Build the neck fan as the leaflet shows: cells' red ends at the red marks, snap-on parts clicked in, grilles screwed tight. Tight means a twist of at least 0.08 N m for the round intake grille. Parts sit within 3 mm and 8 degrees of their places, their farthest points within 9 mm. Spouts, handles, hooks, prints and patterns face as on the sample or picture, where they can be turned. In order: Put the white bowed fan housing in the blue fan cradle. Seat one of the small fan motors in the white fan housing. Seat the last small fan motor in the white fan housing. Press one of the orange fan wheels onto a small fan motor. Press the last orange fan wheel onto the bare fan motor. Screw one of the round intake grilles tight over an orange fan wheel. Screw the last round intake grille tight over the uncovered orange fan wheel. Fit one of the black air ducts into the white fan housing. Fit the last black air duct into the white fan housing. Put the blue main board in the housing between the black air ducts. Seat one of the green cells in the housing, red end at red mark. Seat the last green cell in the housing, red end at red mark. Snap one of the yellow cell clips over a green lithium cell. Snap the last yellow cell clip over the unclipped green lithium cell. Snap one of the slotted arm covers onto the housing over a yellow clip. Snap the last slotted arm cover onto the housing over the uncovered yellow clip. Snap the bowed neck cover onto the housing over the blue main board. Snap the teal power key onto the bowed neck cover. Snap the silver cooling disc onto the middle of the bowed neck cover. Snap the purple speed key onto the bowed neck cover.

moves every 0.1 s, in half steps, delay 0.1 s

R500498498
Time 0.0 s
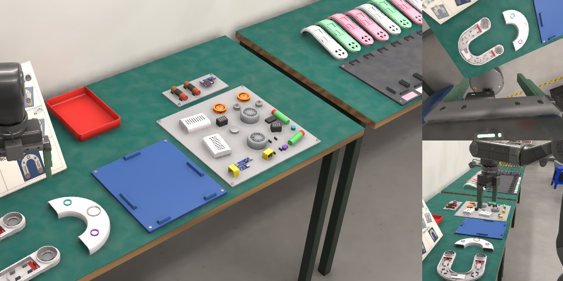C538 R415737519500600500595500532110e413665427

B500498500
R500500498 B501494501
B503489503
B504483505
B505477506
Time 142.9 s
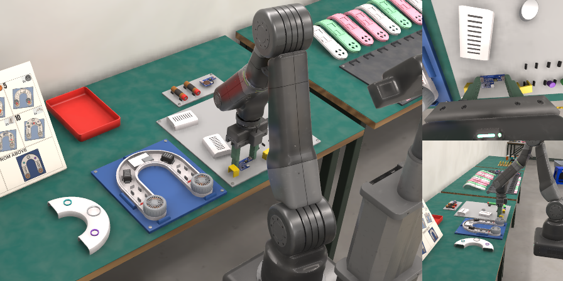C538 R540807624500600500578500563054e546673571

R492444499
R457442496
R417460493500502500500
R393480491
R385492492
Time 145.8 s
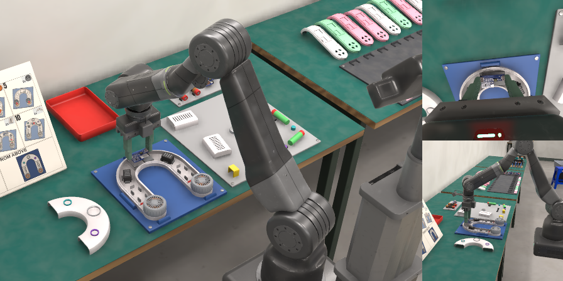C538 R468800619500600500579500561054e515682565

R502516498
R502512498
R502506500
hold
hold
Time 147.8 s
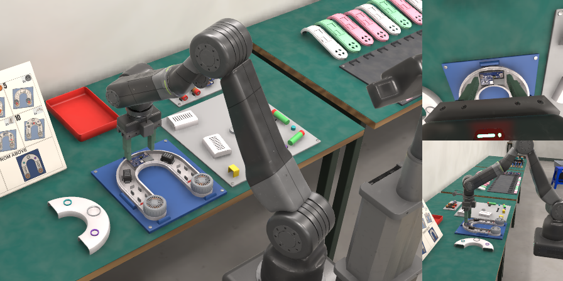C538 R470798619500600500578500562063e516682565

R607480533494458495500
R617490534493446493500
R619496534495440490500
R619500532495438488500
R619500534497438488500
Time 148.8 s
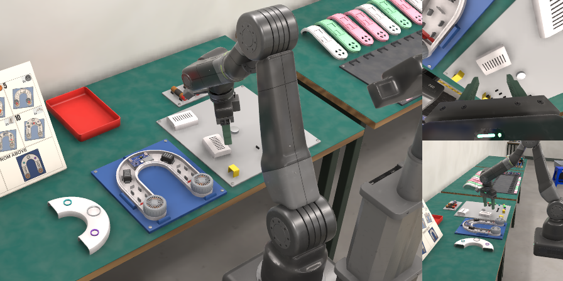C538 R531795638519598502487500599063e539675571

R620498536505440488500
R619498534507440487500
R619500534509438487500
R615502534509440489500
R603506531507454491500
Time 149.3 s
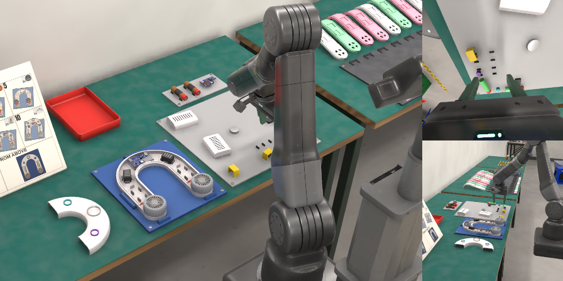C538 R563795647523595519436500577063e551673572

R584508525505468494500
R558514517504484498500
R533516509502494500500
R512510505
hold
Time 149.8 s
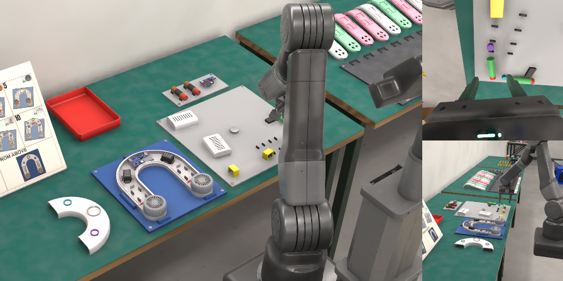C538 R580799652520594526422500562063e560674577

R500498498
hold
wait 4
R498500496
hold
R498498498
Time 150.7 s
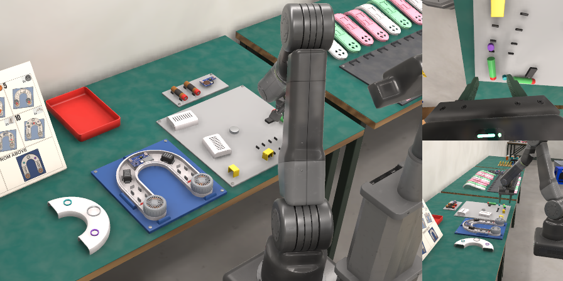C538 R580799652521594527422500562063e560674577

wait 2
R500516498500500500467
R500532498
R500534498
R500524498
R500512496
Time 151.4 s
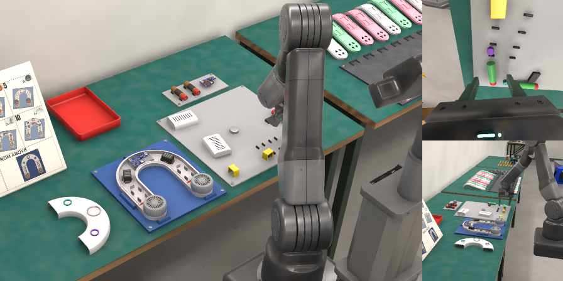C538 R580804652521594526422500562053e560676581

hold
hold
hold
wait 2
R500500498502500500482
hold
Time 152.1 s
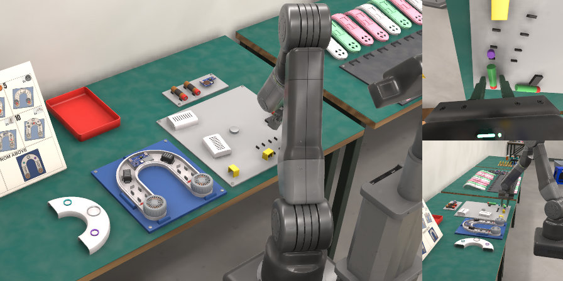C538 R580806652521594527422500562030e559677582

R500498498
hold
hold
R500498498500500500494
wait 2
R500480500
R496460496500502498500
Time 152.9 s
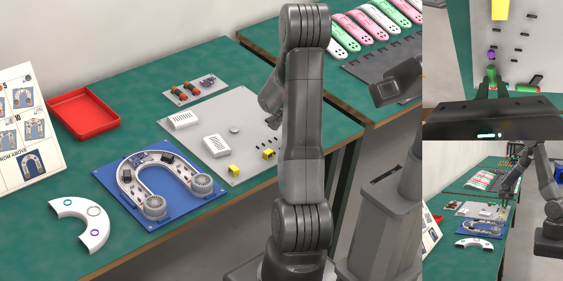C538 R580806652521594527422500562017e560677582

R472440482500518500500
R445434465500538500500
R415450449500558500500
R398474438498572500500
R390492435498578500500
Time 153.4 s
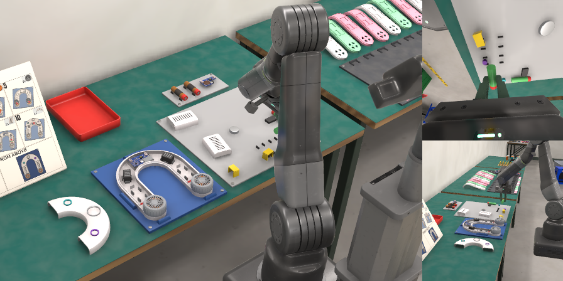C538 R566792644529594519446499584017e555671570

R388498433500578500500
R388502431500580502500
R388502431498580502500
R388502433498580502500
R386500433498580502500
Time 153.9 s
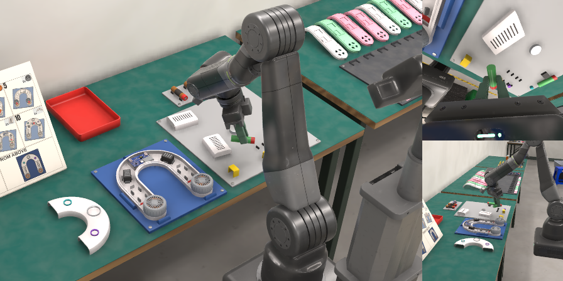C538 R537791626534594495516499599017e541672567

R386502431498580502500
R388502433498576502500
R399504442498564502500
R416508451498550500500
R441512465498528500500
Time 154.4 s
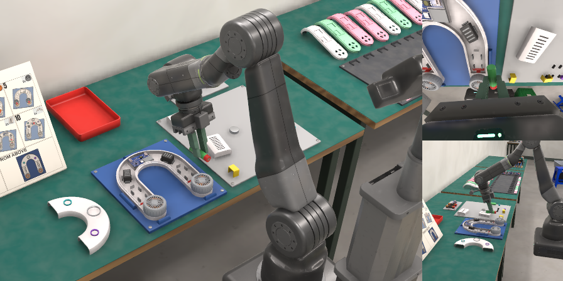C538 R508792610524594476573499568017e531675565

R464514479500510502500
R485510491500504502500
hold
hold
hold
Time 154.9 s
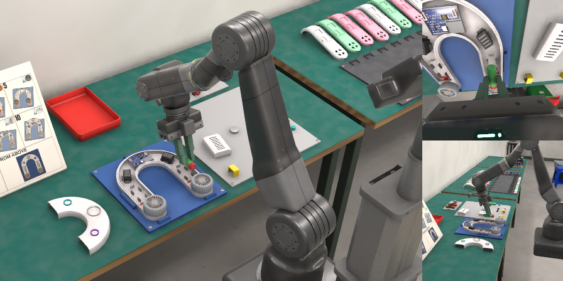C538 R501794606521594473579500561017e526676565

hold
R500498498
R500502498
R502516500
R502530500
R502536500
R502534498
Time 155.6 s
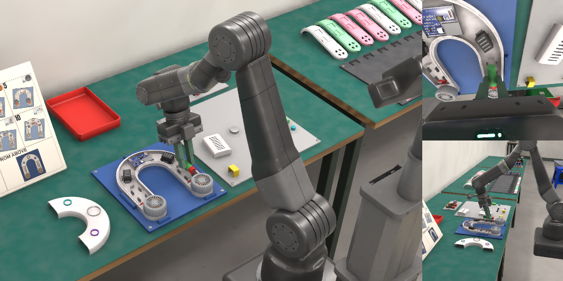C538 R501799606521594473579500561017e525678566

R502526498
R502518498
R502510498
hold
hold
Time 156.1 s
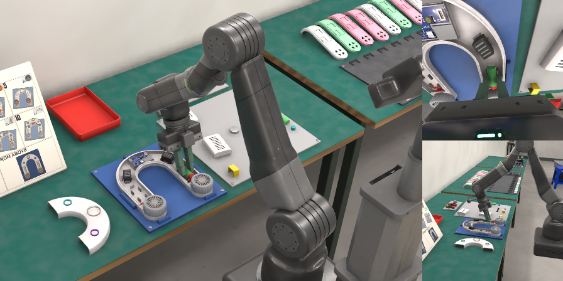C538 R501804606521594473579500561017e522680569

hold
R500508498
R500512498
R500516498
R500518498
R500520498
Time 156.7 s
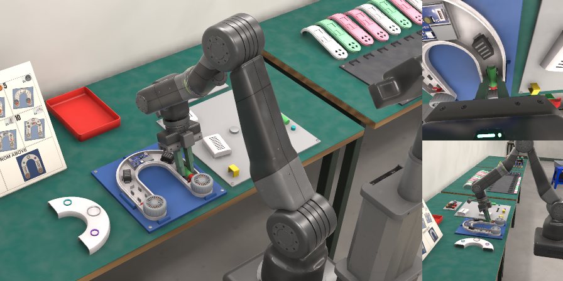C538 R501804606521594473579500561017e521680569

R500516498
R500512498
R500506498
R500502498
R500498498
R500496498
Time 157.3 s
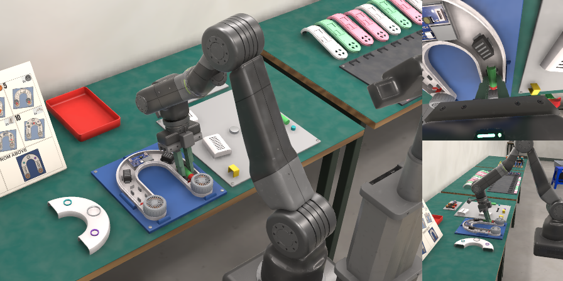C538 R501804606521594473579500561017e521681569

R500494498
hold
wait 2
R500500498
R500502498
R500502498
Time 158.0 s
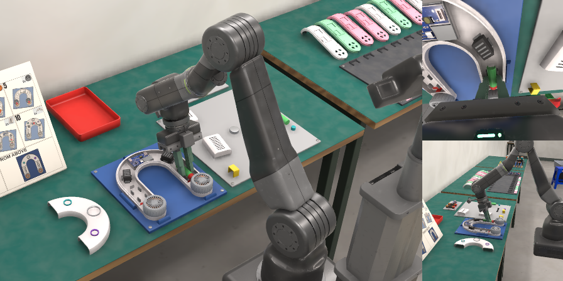C538 R501804606521594473579500561017e522680569

hold
hold
R500500498500502502510
R500500498500502502505
hold
hold
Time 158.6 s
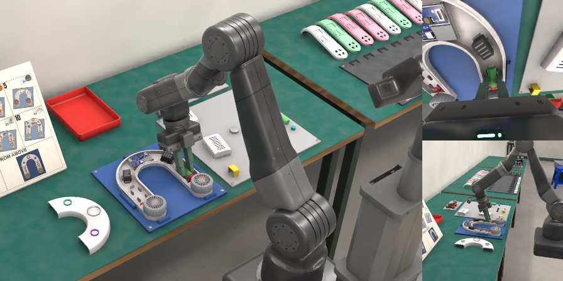C538 R501804606521594473579500561017e522680569

hold
R500500498500500500500
hold
hold
R502464498
R506432501500504500500
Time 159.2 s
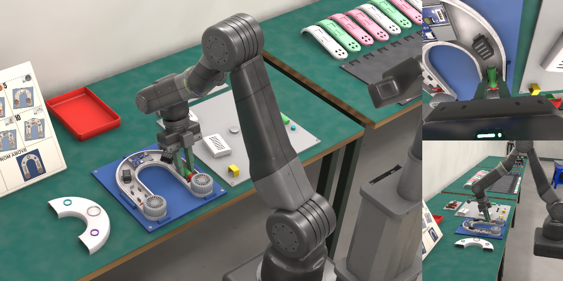C538 R501804606521594473579500561022e522681569

R530436526502526502500
R555462556500552500500
R566480569498572500500
R566492567500584500500
R564496563500588500500
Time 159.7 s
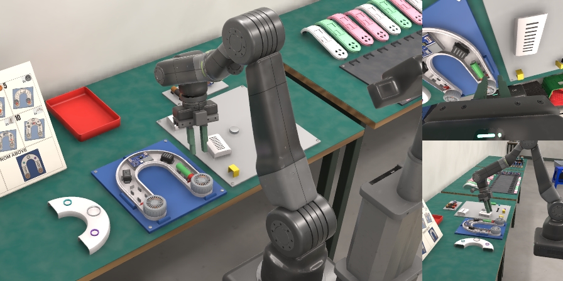C538 R510792616510594467595500531022e533676571

R561498561500588500500
R561498561502588500500
R564498563502588500500
R564498563500590500500
R562500563500590500500
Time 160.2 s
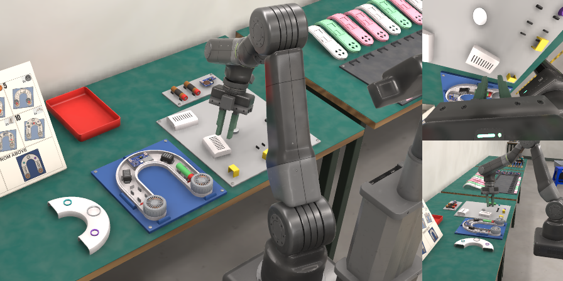C538 R527792633483594471586500450022e547677579

R561500561500588500500
R561498561500588500500
R561498561500588500500
R561498561502590498500
R561500561502590498500
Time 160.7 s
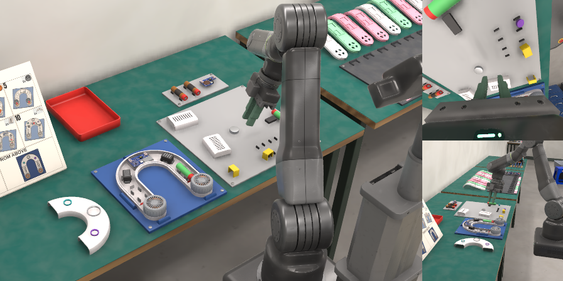C538 R544792651466594493520500402022e558677583

R561500561500588500500
R562502563500588500500
R559504561502588500500
R557512557502576498500
R551520552500560498500
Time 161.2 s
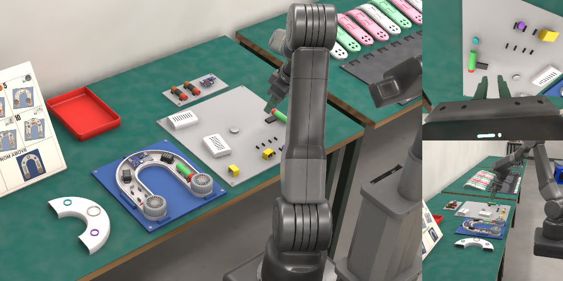C538 R561793668472594520441499420022e564678585

R535526535500536500500
R517524517502514500500
R506514505
hold
hold
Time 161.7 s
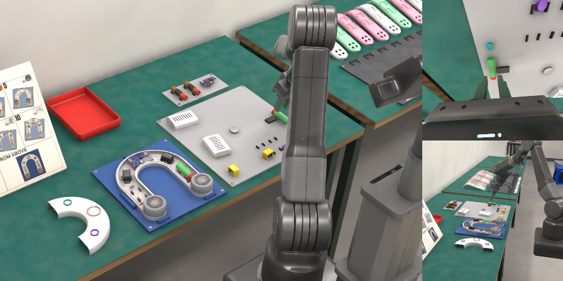C538 R569799677479594527420500441022e565683592

R498498496
hold
hold
R500516498
R500532498
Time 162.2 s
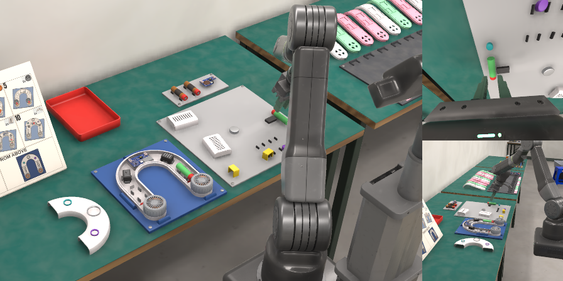C538 R569799677479594528420500440022e565683592

R500534498
R500524496
R500512496
hold
hold
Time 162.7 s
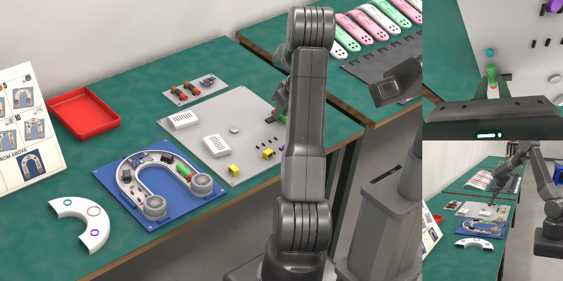C538 R569806677479594528420500440022e565685595

R500500498500500500490
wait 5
R500500498500500500494
hold
hold
R500480498
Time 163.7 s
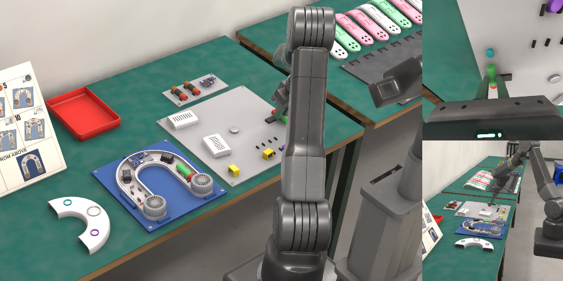C538 R569806677479594527420499440017e566686595

R496460494500498498500
R474438474502484500500
R448432450502464500500
R426448428500438500500
R410472415498416500500
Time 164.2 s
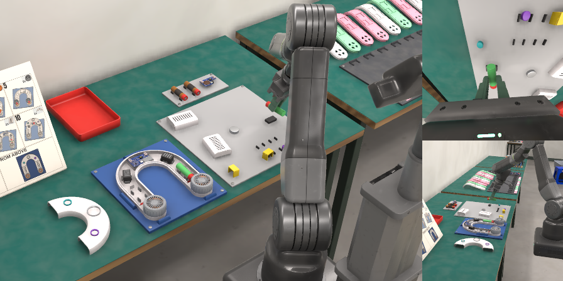C538 R561793670475594524432501426017e564679587

R404490408498406500500
R402496406500404500500
R402500406500404500500
R404500406498404500500
R406498406498404502500
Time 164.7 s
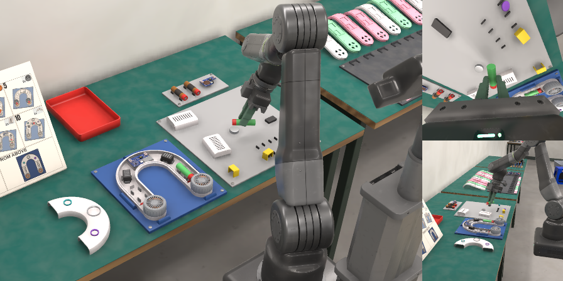C538 R536791645467594496513501401017e556675578

R405498404498404502500
R406500406500404500500
R406500408500404500500
R408500408498406500500
R410500407498406500500
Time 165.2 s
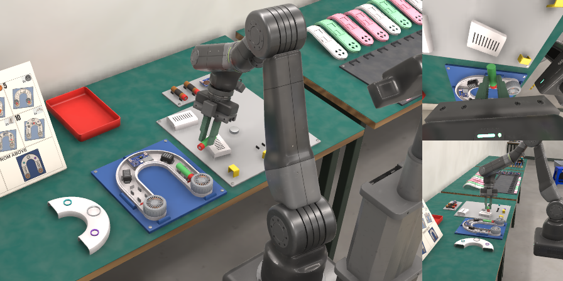C538 R511791620482594471585500448017e543674571

R410500409500406500500
R410498411500406500500
R410498411500406500500
R412500413498410502500
R421504422498430502500
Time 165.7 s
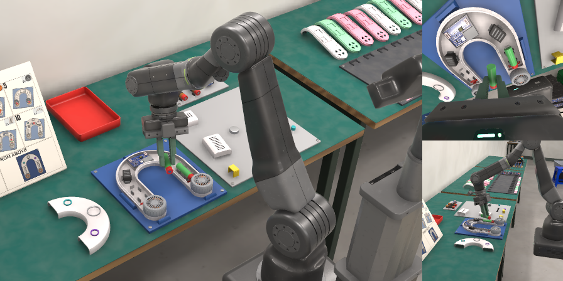C538 R486791596512594468594499534017e526676561

R432506434500452500500
R452510452500474500500
R472512472
R489508489
hold
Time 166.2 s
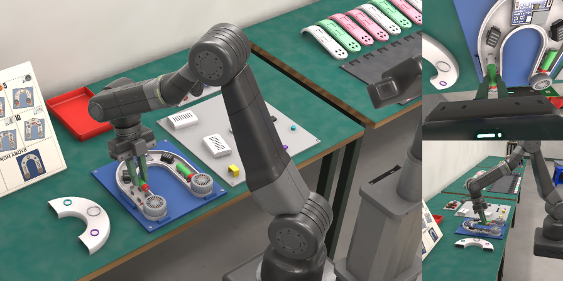C538 R472794583522594473579499562017e515679554

R502498500
hold
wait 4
R506498499
hold
hold
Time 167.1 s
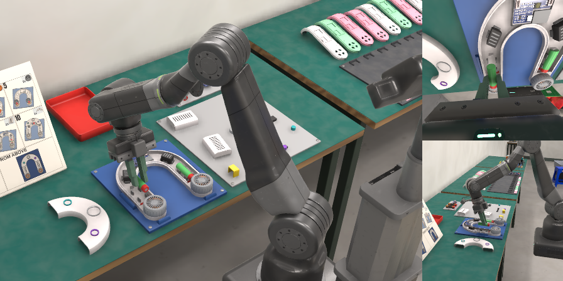C538 R472794583521594473579500561017e514679554

hold
R502514502
R502530502500498500500
R500538502
R500534500
R502524500
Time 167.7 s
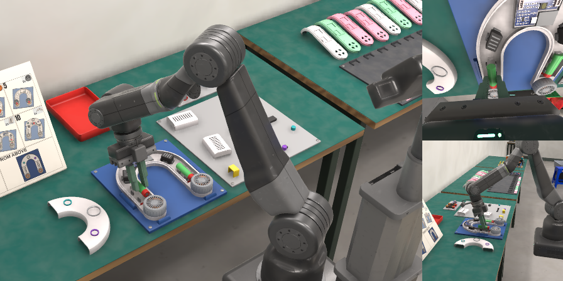C538 R472800583522594473579500562017e511681556

R502516500
R502508500
hold
hold
R502508500
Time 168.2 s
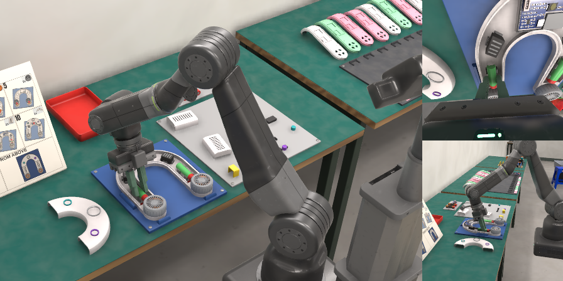C538 R472803583522594473579500562017e509682557

R502514500
R502516500
R502516500
hold
hold
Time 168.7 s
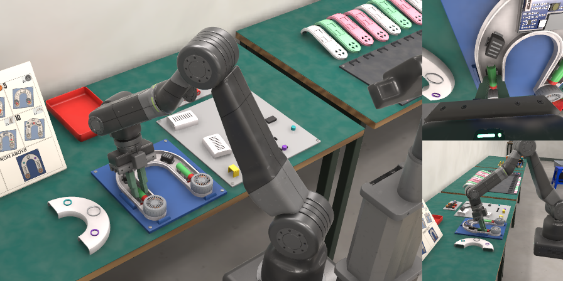C538 R472804583521594473579500562017e509683557

R502508500
R502502500
R502498500
R502496500
R502492500
hold
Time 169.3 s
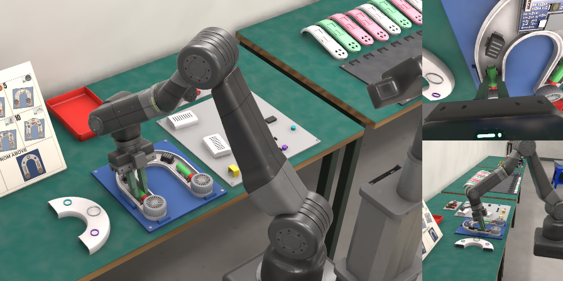C538 R472804584522594473579500562017e509683557

R502494498
hold
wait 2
R502502500
R502504500
R502504500
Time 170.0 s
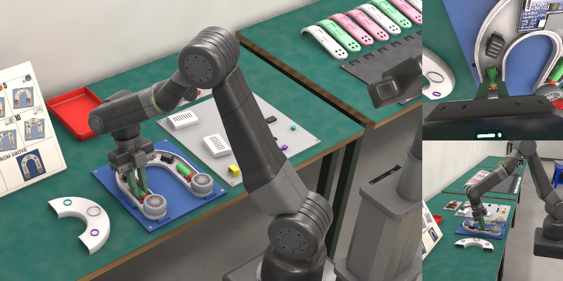C538 R472803583522594473579500562017e509682557

hold
hold
R502498500500500500510
R502498500500500500505
hold
hold
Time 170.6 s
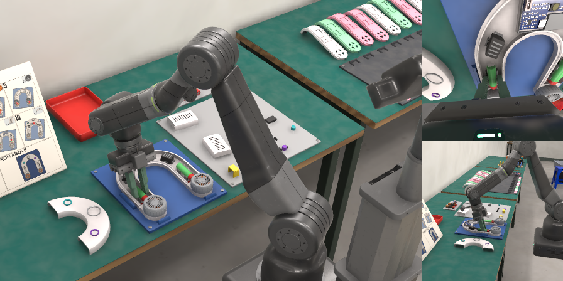C538 R472804583522594473579500562025e509683557

hold
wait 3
R502488498
R502478498
R502482500
hold
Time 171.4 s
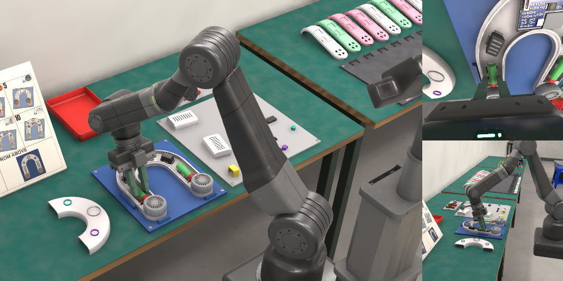C538 R472802583522594473579499562022e510682556

hold
hold
R502476500500500502516
R508456501502506502500
R546454518506530503500
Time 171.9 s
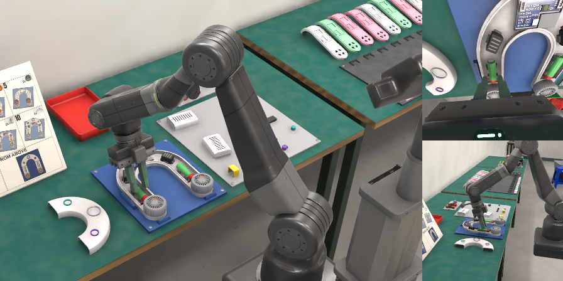C538 R472798584521594473579500561022e512681556

R586466539510556505500
R611480551515578507500
R617490552518590504500
R619496552522594502500
R619500550522596498500
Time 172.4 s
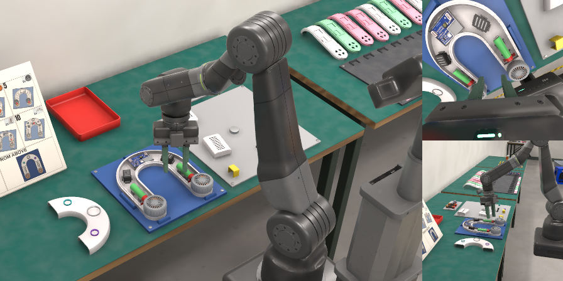C538 R497792595501598479600500502038e533671554

R619502552520596494500
R615504552519594490500
R604510547517584487500
R590518540513570487500
R561526529507542491500
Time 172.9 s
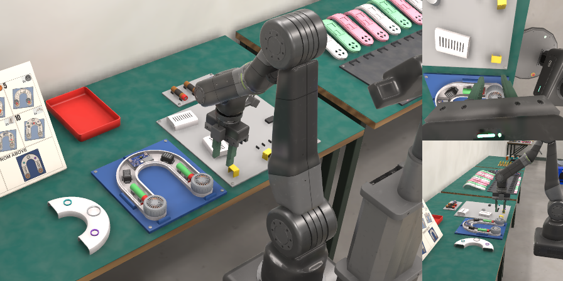C538 R527794608497600498568500427038e549666551

R531528515504516496500
R510518505
hold
R500500500500500500500
hold
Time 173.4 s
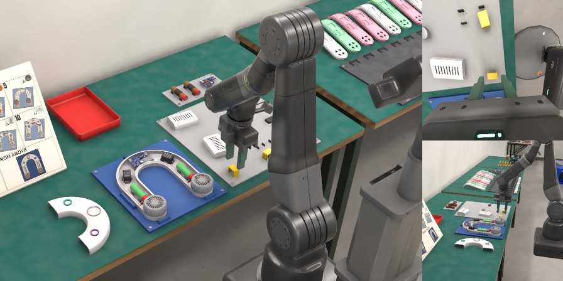C538 R533798611500600500558500418038e549667555

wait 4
R498500498
hold
hold
hold
R500514500
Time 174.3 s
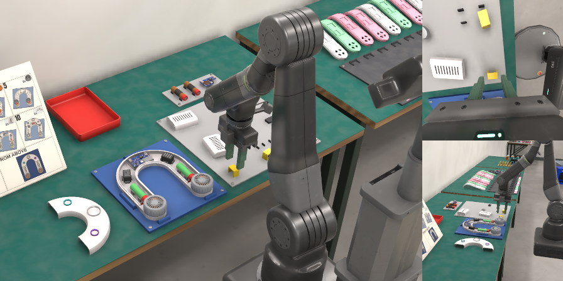C538 R533798611500600500558500418038e548667556

R500528500
R500530500
R500522500
R500512498
hold
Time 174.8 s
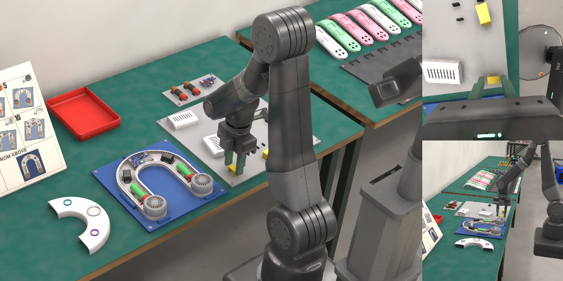C538 R533804612500600500558500418038e545669560

hold
hold
R502500500500500500482
hold
hold
R500498498
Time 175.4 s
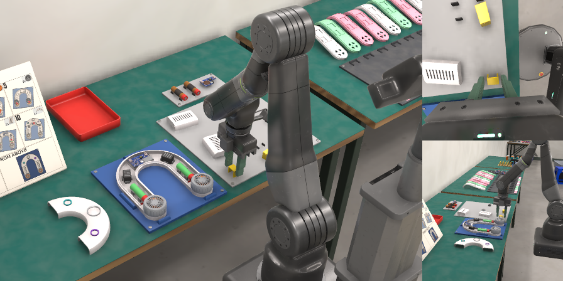C538 R533805612500600500558500418038e545670561

hold
hold
hold
R500500498500500500493
R500500498500500500504
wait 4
R500482500
R498464500500496500500
